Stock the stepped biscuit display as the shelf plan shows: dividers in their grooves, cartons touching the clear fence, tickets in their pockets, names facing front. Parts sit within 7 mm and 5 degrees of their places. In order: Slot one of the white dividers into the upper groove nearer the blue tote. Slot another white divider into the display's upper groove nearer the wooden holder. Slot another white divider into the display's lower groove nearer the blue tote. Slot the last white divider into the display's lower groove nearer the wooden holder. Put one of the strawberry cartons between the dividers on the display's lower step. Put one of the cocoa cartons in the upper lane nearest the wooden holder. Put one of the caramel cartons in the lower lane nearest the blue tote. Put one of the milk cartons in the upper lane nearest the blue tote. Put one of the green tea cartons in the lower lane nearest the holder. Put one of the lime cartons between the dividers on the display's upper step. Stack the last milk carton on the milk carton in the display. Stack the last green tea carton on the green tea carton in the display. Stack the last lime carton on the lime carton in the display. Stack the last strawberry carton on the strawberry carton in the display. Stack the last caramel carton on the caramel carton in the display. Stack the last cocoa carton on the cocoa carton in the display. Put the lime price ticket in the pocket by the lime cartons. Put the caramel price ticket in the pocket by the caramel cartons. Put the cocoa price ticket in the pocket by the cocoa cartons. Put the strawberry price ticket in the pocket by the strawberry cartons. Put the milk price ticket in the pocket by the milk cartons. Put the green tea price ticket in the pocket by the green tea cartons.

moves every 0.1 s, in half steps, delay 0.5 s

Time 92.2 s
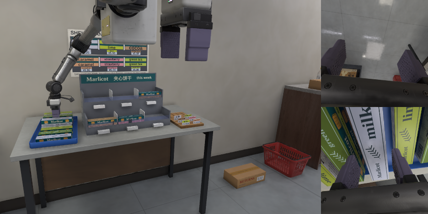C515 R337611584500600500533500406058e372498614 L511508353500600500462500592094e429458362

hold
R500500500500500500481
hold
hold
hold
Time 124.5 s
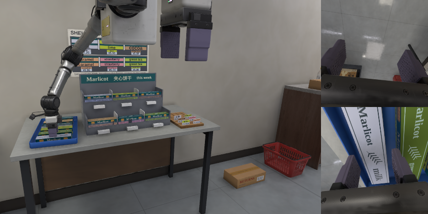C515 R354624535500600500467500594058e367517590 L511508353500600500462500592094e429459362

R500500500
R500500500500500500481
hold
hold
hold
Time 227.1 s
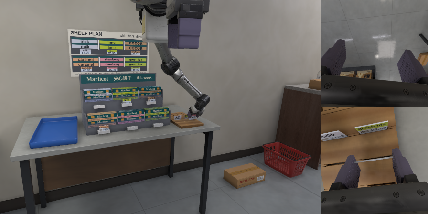C515 R562619640473577558591500542059e517529624 L511502364500600500486500599094e435453393

R397510443e440506504
R395510447e443506501
R395508450e445506500
R395508453e443504498
R395506453
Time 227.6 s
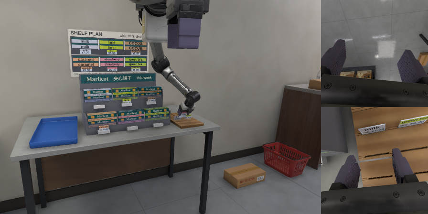C515 R541614627473577559591500542059e500527634 L511502364500600500486500599094e435453393

R394502454
R397500454
R397494454
R397486452e445500491
R397478452e442496491
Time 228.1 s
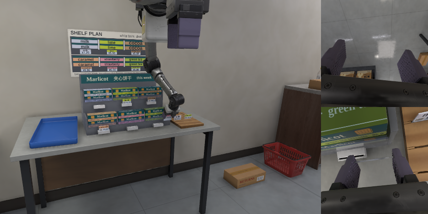C515 R513616614473577558591500542059e485529635 L511502364500600500486500599094e435453393

R400472452e447496490
R401472453e449494490
R402480457
R416498466
R440526480
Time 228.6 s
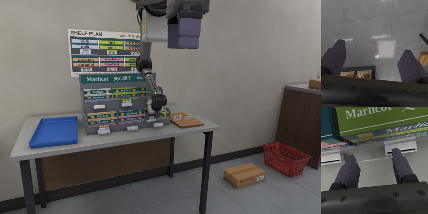C515 R485614602473577558591500542059e472529633 L511503364500600500486500599094e435453393

R466542490
R487544495
R497532500
hold
R501504501
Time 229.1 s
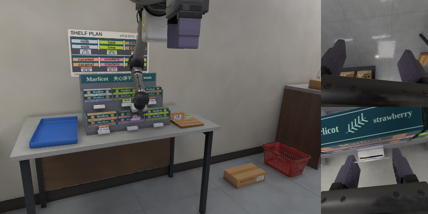C515 R461610591473576559591500542059e459528630 L511502364500600500486500599094e435453393

hold
R501500499
hold
R499500501
R498506504499500499500
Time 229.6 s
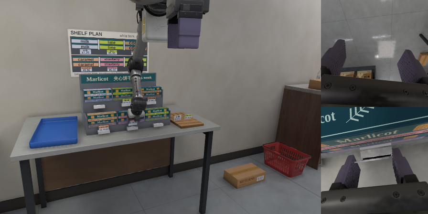C515 R458618591473576559591500542059e458531626 L511502364500600500486500599094e435453393

R497514506
R497516506499500499500
R499516501
R500514500
R501514499
R501514499
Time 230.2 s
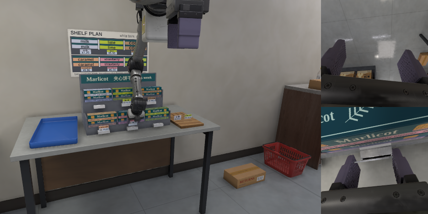C515 R458619591473577558591500542059e458531626 L511502364500600500486500599094e435453393

R500514500
hold
hold
R500500500
hold
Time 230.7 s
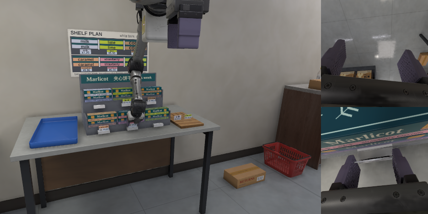C515 R458623592474577558591500542059e459532624 L511502364500600500486500599094e435453393

R500500500500500500517
hold
hold
hold
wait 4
R500496500
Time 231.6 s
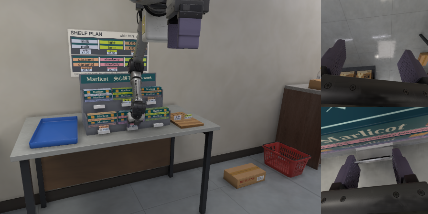C515 R458625592474577558591500542059e459533623 L511502364500600500486500599094e435453393

R500472500
R503448500e488480525
R520442503
R544454506
R573478519
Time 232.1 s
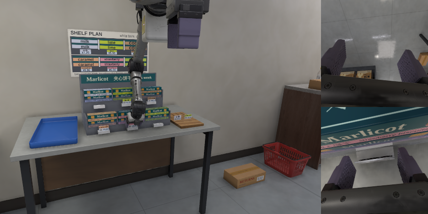C515 R458625592474577558591500542076e459533623 L511502364500600500486500599094e435453393

R594502535
R603514546
R603518548e548502513
R603514548e546502511
R602508550501500501500e549500511
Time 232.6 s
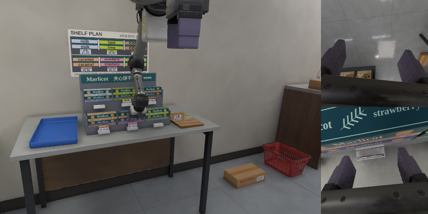C515 R464613592474578557591500542076e459529629 L511502364500600500486500599094e435453393

R603496548e551496513
R603488546e549492514
R602480544e549490514
R603476543e549490514
R602472544e549488514
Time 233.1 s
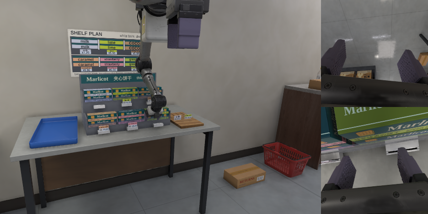C515 R490616604473577558591500542076e471529633 L511503364500600500486500599094e435453393

R596470550e548486516
R586470562e540480520
R573476574e532476522
R544490590e516474526
R520510597
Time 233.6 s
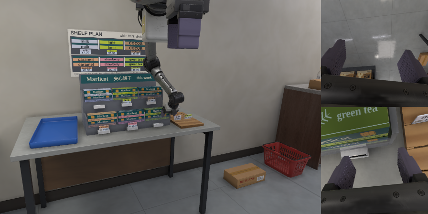C515 R518612616473577558591500542076e485527636 L511503364500600500486500599094e435453393

R500534582
R496552551
R497554520
R498544504
R500524500
